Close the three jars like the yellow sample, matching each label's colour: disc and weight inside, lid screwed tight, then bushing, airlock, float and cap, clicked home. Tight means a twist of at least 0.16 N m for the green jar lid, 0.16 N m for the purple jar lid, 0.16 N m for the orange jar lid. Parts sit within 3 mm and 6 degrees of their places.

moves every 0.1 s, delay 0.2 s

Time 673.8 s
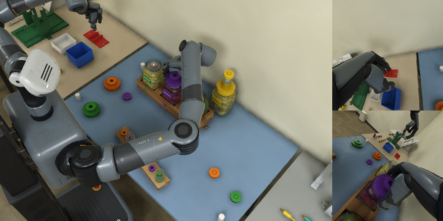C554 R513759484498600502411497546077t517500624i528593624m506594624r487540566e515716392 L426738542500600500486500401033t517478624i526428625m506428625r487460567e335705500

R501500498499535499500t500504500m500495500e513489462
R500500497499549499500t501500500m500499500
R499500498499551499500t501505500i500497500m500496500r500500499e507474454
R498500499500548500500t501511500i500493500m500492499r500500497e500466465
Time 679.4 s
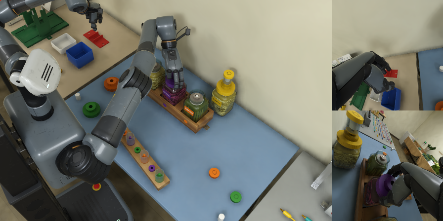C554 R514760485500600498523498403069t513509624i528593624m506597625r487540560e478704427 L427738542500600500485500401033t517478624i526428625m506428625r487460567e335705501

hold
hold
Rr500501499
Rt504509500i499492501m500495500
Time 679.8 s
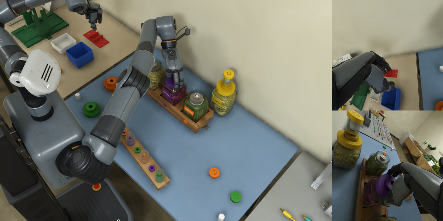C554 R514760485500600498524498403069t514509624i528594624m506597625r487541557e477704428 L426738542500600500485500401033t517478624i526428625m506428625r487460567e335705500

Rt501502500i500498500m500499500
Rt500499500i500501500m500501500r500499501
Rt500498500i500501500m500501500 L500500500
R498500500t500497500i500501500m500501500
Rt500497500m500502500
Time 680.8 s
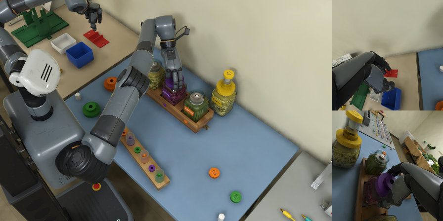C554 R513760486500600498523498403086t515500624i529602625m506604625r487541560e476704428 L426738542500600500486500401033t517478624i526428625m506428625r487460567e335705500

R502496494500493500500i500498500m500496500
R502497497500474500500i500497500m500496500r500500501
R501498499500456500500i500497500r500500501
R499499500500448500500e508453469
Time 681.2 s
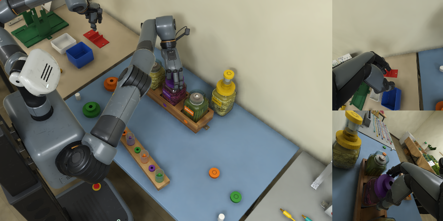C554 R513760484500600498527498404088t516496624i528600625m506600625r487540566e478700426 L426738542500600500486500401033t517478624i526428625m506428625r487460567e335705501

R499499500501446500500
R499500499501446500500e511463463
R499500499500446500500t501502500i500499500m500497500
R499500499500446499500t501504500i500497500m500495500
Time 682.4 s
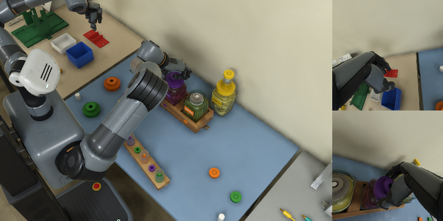C554 R512759484503600500595497531074t517500624i528592625m506590625r487540567e491671394 L426738542500600500486500401033t517478624i526428625m506428625r487460567e335705501

R500500501500545500500i500497500
R499501501499552500500e479518543
R499501501499554500500
R500501499499554500500t500504501i500500499m500498500
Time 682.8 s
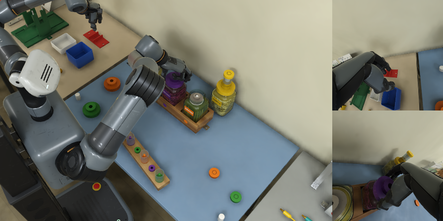C554 R513759484502600500599498485075t517498624i527588625m506591625r487540567e485676406 L426738542500600500486500401033t517478624i526428625m506428625r487460567e335705500

R499501498499549500500t500510501i500497500m500494500r500500497
R498500499499529500500t501516501i500493500m500491499
R498500500500510500500m500491499r500500497
Rt503512500i499493500m500490499r500500497
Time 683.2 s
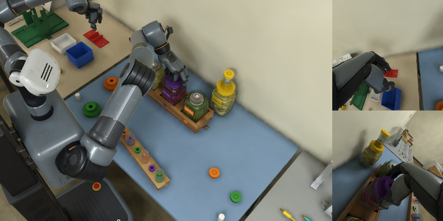C554 R514759484501600498567498426072t517501625i527589625m506591625r487540566e481686418 L426738542500600500486500401033t517478624i526428625m506428625r487460567e335705500

Rr500500497
R498500499t503508500i500495500m500493499r500500499
Rt500503500i500499500m500498500r500500501
R498499499500500501500t500500501i500501500m500501500r500500502
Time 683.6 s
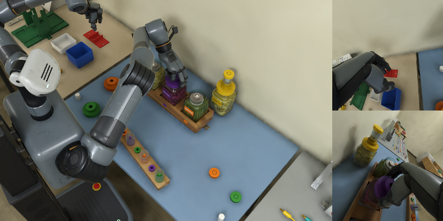C554 R514760484501600498561498421070t515503624i527588625m506591625r487540561e481689419 L426738542500600500486500401033t517478624i526428625m506428625r487460567e335705500

Rt500499500i500502500m500502500
R499500500500501500500t500498500i500502500m500502500
R499500500t499498500i500502500m500502500
Rt500497500i500503500m500503500
Rt500500501
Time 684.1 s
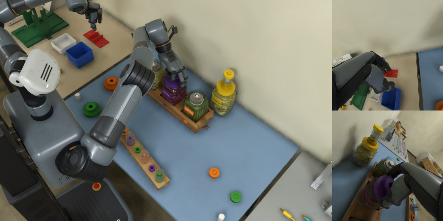C554 R514759484501600498561498421074t515501624i528591625m506593625r487540563e481689419 L426738542500600500486500401033t517478624i526428625m506428625r487460567e335705500

Rt500502500
Rt502500499i500496500m500496500r500500504
Ri499494500m500495500
Rt502500499m500495500
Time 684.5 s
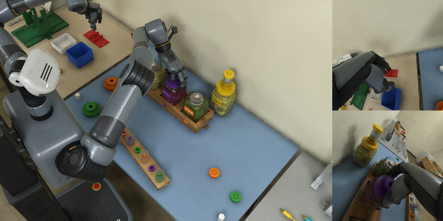C554 R513760484501600498561498421078t515500625i528594625m506596625r487540563e481689419 L426738542500600500486500401033t517478624i526428625m506428625r487460567e335705500

Rt501503500i500500501m500499500
Rt500505500i500501500m500501500
Rt500505500m500501500
Rt500501500m500499500
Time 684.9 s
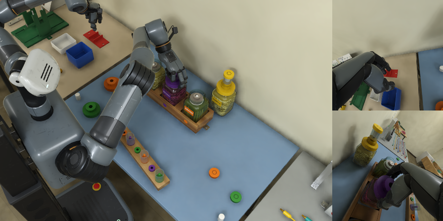C554 R514760484501600498561498421074t517501624i528591625m506592625r487540567e481689419 L426738542500600500486500401033t517478624i526428625m506428625r487460567e335705500

Rt500505501i500496501m500495500r500500498
Rt500511501i499493501m500491500r500500497
Rt501516500i499492500m500491499r500500497
R500500500500502500500i500493500r500500497
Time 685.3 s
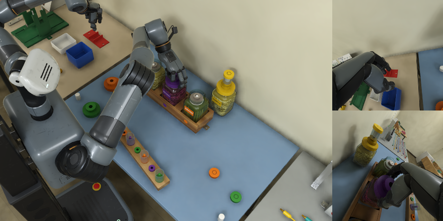C554 R513760484501600498561498421071t517503624i528591625m506592625r487540566e481689419 L426738542500600500486500401033t517478624i526428625m506428625r487460567e335705500

R500500500500508500500m500492499r500500497e496506506
R500500499500515500500r500500497
R500500499500518500500r500500497
R500499499500517500500t506515500r500500497
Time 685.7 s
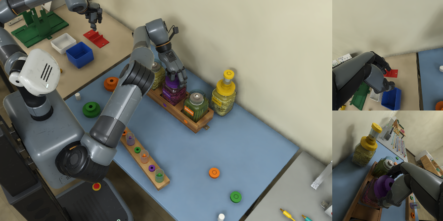C554 R514760484501600498557498418070t515504624i528590625m506591624r487540563e480690420 L426738542500600500486500401033t517478624i526428625m506428625r487460567e335705500

R500499499500511500500
R501500500t511515501i499493501r500501498
hold
R501499500500502500500
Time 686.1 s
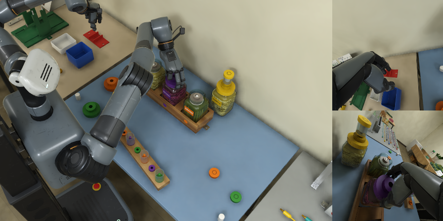C554 R513760484500600498539498408069t511505623i528590625m506591624r487540559e480695423 L426738542500600500486500401033t517478624i526428625m506428625r487460567e335705500

R501500500t510515500r500501499
hold
Rt504511500i499495500m500494500
R501500500500501500500t500503500i500499500m500498500
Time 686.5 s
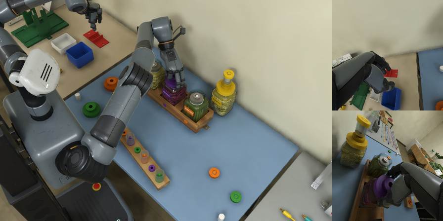C554 R513760484500600498538498408070t517504624i528590625m506591624r487542557e479695423 L426738542500600500486500401033t517478624i526428625m506428625r487460567e335705500

Rt499499500i500501500m500501500r500499501
Rt500499500i500502500m500501500
Rt500498500i500502500m500502500
Rt500498500i500503500m500503500
Rt500495500i500504500m500505500r500500502
Rr500499505
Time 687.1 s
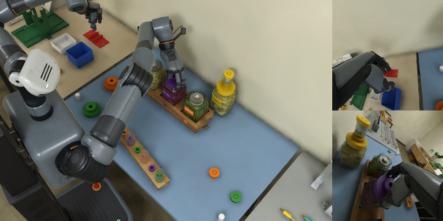C554 R514760484500600498537498407074t516502624i528592625m506593624r487541558e479696424 L426738542500600500486500401033t517478624i526428625m506428625r487460567e335705500

Rt501497500i500503500r500499506
R500498500t501498500r500499505 L500500498500498500500t500503500i500497500m500497500
R500489500r500500504 L500501490500491500500t500509500i501491500m500491500
R500479499500499500500 L499503479500485500500t500514500i501486500m500486500
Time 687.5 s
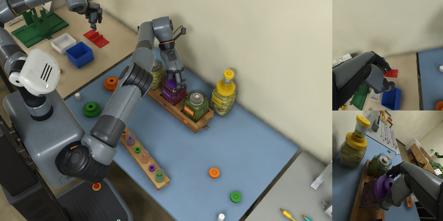C554 R514760484500600498537498407083t516497624i528596625m506597624r487540563e479696424 L426738542500600500486500401033t517478624i526428625m506428625r487460567e335705500

R502472495500496500500 L499508465500482500500t500517500i502484500m500484500
R505469489500493500500e501473485 L498514456500481500500t500518500i502483500m500483500
R511470476500490500500e507461472 L498521453499481500500t500514500i501487500m500486500
R517476464500488500500e514456459 L498526453499481500500
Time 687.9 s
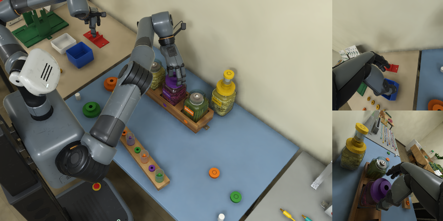C554 R514752483501600498540498408085t517496624i528597625m506598624r487540566e479692422 L426740534501600500505500400061t517492624i527414625m506414625r487460567e337703502

R521483455500487500500e517459451 L498530454499481501500
R523488452500487501500e515466449 L499532456499481501500
R523492451500487501500e513473448 L499534458499481500500
R522494451500488500500e512478447 L498536459499481500500
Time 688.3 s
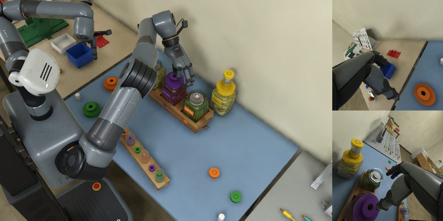C554 R521741469501600498555498416085t517496624i528597625m506598624r487540566e484674406 L425751514501600500533500406088t517506624i528401625m506401625r487460567e346698507

R522495450500488500500e511484446 L498536460499481500500
R523496450499487500500e509489446 L498536460500480500500
R524498450499487500500e510496444 L498536460500480500500
R523499450500488500500e517509438 L499535461499481500500
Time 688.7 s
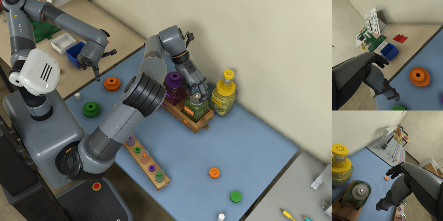C554 R531738448500600499570499429085t517496624i528597625m506598624r487540566e490664382 L424766495500600500559500419088t517506624i528401625m506401625r487460567e365694515

R523500450500488500500e521521434 L499534462499481499500
R523500450500488500500e517529434 L499530464499481499500
R523500450500488500500e510534436 L499523471499480500500
R522501449500488501500e504539438 L499515480499482500500
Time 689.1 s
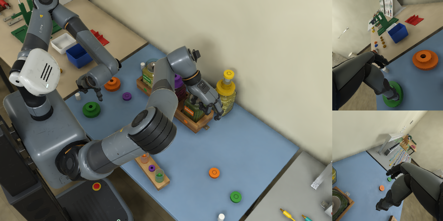C554 R541738426500600499583499444085t517496624i528597625m506598624r487540566e497667355 L423782478500600501580500439088t517506624i528401625m506401625r487460567e391698518

R522501450500488501500e498542442 L499507491499490499500
R522501450500488500500e491542447
R522501452500487500500 L500500501500500500500
R520500456500487500500
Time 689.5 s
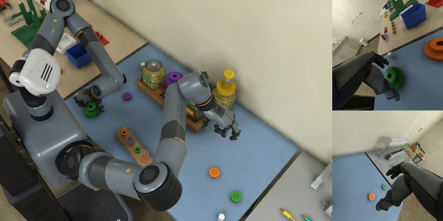C554 R551738405499600500592500461085t517496624i528597625m506598624r487540566e499684327 L423789469500600500592500460088t517506624i528401625m506401625r487460567e401704518

R516500466500488500500
R510500477500489500500
R505500489500493500500
hold
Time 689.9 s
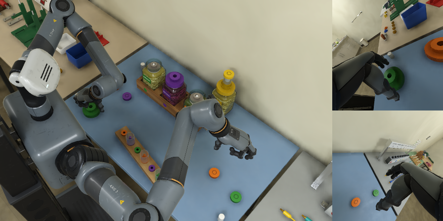C554 R559738386500600500598500479085t517496624i528597625m506598624r487540566e492698310 L423789469500600500592500460088t517506624i528401625m506401625r487460567e401704518

L500500500
hold
hold
hold
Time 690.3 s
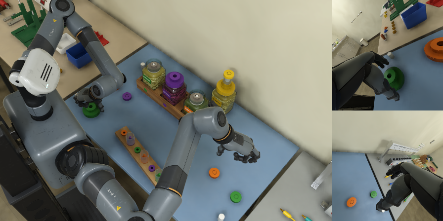C554 R561738383500600500599500486085t517496624i528597625m506598624r487540566e490701308 L423789469500600500592500460088t517506624i528401625m506401625r487460567e401704518

L498506502t500499500
L496512503t500495501i500502501m500502500r500500499
L497514502t500496500i500504500m500504500r500499500
L498512501r500500501
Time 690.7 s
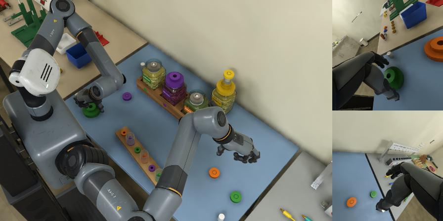C554 R561738383500600500599500485085t517496624i528597625m506598624r487540566e490701308 L422791469500600500592500460087t517505624i528401625m506401625r487460567e401704519

L499507500t500498499m500504499r500500501
L500503500t500498500i500503500m500504500
Lt500496500i500504500m500505500
L500500500500499500500t500496500m500505500
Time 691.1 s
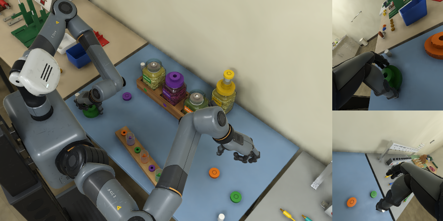C554 R561738383500600500599500485085t517496624i528597625m506598624r487540566e490701308 L421795470500600500592500460078t517500624i528405625m506406624r487460567e402707519

L500500500i500503500m500505500
L500500500500500500500t500502500i500504500m500499500
Lm500499500
Lt500495500i500499500m500502500r500500499
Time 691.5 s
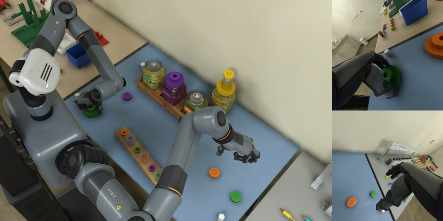C554 R561738383500600500599500485085t517496624i528597625m506598624r487540566e490701308 L421796470500600500592500461072t517499624i528409625m506410625r487460567e402707519

Lt500488501i500501500m500505500r500500497
Lt501484500i500504500m500507499
L500499500i500506500m500507499r500500497
L500497500m500508499r500500497
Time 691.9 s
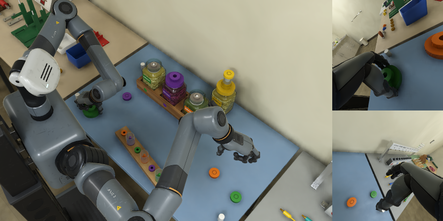C554 R561738383500600500599500485085t517496624i528597625m506598624r487540566e490701308 L421796470500600500592500460071t517497624i528409625m506409625r487460565e402707519

L500491501500501500500i500506500r500500497
L502485502500503500500r500500497
L508480504500504500500
L513478506500505500500r500500497
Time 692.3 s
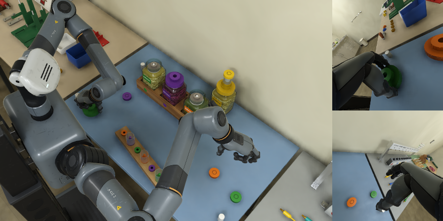C554 R561738383500600500599500485085t517496624i528597625m506598624r487540566e490701308 L422792470500600500591500458070t517497624i528410625m506410624r487460561e400705519

L510486504
hold
Lr500499499
hold
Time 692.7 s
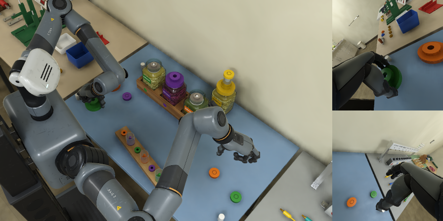C554 R561738383500600500599500485085t517496624i528597625m506598624r487540566e490701308 L426786472500600500589500454070t517497624i528410625m506410624r487460558e399702518

L501499501500501500500
L507495503500503500500r500499499
L515489507500506500500
L524481512500507500500
L531475515500508500500
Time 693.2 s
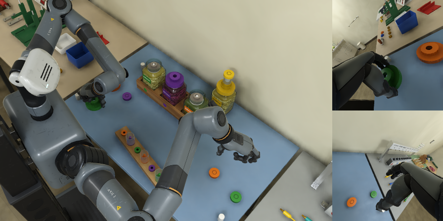C554 R561738383500600500599500485085t517496624i528597625m506598624r487540566e490701308 L427785472500600500588500453070t517497624i528410625m506410624r487458557e399702518

L534470517500508500500e503479491
L536468517501507500500e505467486
L537467517501507499500e506467483
R500500499 L537467517500508499500e506471483
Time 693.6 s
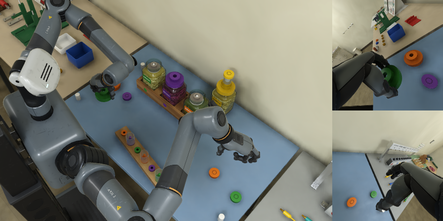C554 R561738383500600500599500485085t517496624i528597625m506598624r487540566e490701308 L441773480500600500581500442070t517497624i528410625m506410624r487458557e401692514

L537468518500508500500e507474482
L538470519501508500500e510477481
L540473520501507500500e513479480
L541477520500507499500e516487484
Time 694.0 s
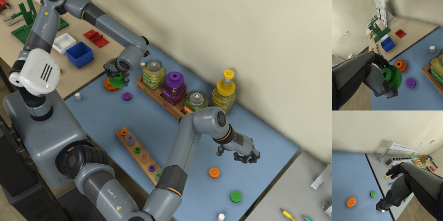C554 R561738383500600500599500485085t517496624i528597625m506598624r487540566e490701308 L456761486500600500575500434070t517497624i528410625m506410624r487458557e403682508

L542485520500508499500e519497489
L540493520500508500500e522504492
L532500517501508500500e518506494
L522504511501507499500e512505497
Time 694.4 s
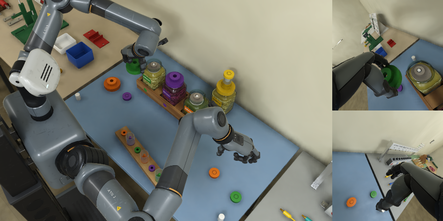C554 R561738383500600500599500485085t517496624i528597625m506598624r487540566e490701308 L474750495500600500567500426070t517497624i528410625m506410624r487458557e411677501

L511504505
L503502501500501499500
hold
L499500500
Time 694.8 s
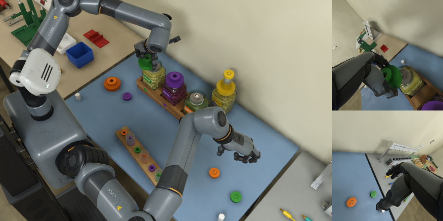C554 R561738383500600500599500485085t517496624i528597625m506598624r487540566e490701308 L484751501500600500560500420070t517497624i528410625m506410624r487458557e417679499

hold
hold
L506501504
L511502509
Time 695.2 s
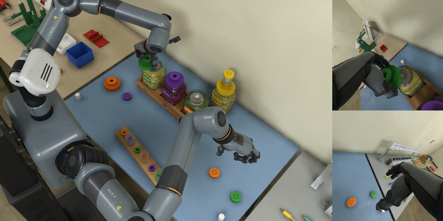C554 R561738383500600500599500485085t517496624i528597625m506598624r487540566e490701308 L484751501500600500560500420070t517497624i528410625m506410624r487458557e416679500

L513504510
L512506509
L508508506
L503509503
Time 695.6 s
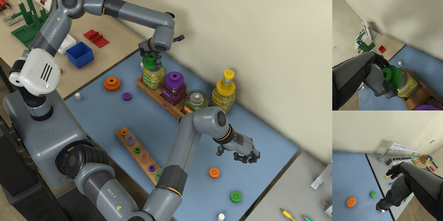C554 R561738383500600500599500485085t517496624i528597625m506598624r487540566e490701308 L489752504500600500560500420070t517497624i528410625m506410624r487458557e419681499

L501508501
L500508500
L500506500
L500504500
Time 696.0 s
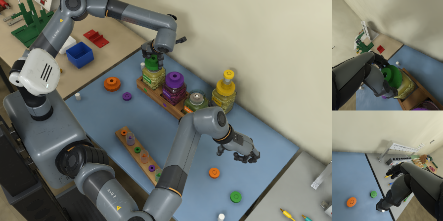C554 R561738383500600500599500485085t517496624i528597625m506598624r487540566e490701308 L490757505500600500560500420070t517497624i528410625m506410624r487458557e422683499

L500502500
hold
hold
L500501500500521500500
L500501500500541500500
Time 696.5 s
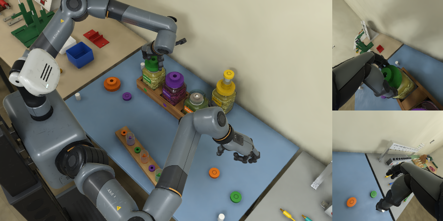C554 R561738383500600500599500485085t517496624i528597625m506598624r487540566e490701308 L490758505500600500560500420070t517497624i528410625m506410624r487458557e422684499

L500501500500549500500e466488512
L500501500500549500500
L500501500501549500500
L500501500501549500500
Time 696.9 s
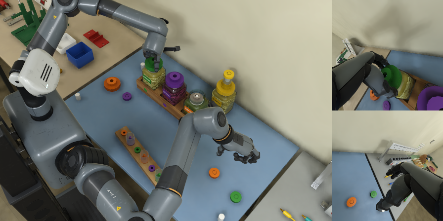C554 R560738383500600500599500485085t517496624i528597625m506598624r487540566e490701308 L490758505500600500515500401070t517497624i527410624m506410624r487458557e413680503

L500501500500548500500
L500501500500548500500e460513515
L500501500500547500500
L500501500500544500500t500489501i500504501m500506500r500499500
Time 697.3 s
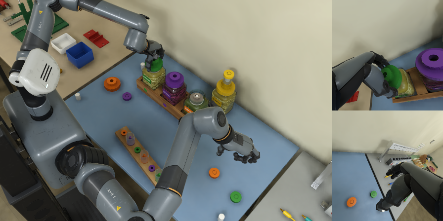C554 R560738383500600500599500485085t517496624i528597625m506598624r487540566e490701308 L490758505499600500444500417070t517497624i527410624m506410624r487458557e395682510

L500500501500528499500t500496500i500502500m500502500
L500500501500510499500t500501500i500499500m500499500r500501500
Lt500501500r500501500
Lt500501500i500498500m500498500
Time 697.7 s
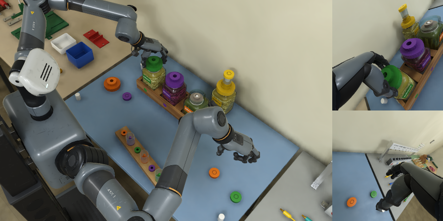C554 R560738383500600500599500485085t517496624i528597625m506598624r487540566e490701308 L490758505500600500407500463071t517497624i527410625m506410624r486457557e383689515

L500500500499499500500t500502500i500497500m500497500
L500501500499496500500t500504500i501494500m500495500r500500501
L500501500500482500500t500506500i501494500m500494500r500501505
L500500500500465500500t500503500m500496500r500502506e522481489
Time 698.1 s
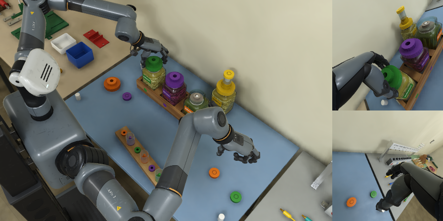C554 R561738383500600500599500485085t517496624i528597625m506598624r487540566e490701308 L490758505500600500407500464075t517500623i528408625m506408624r487458557e382689515

L501499500500454500500i500499500r500501506
L501499500500448500500r500500505
L501499501500445500500
L500500501500445501500r500500502e550492479
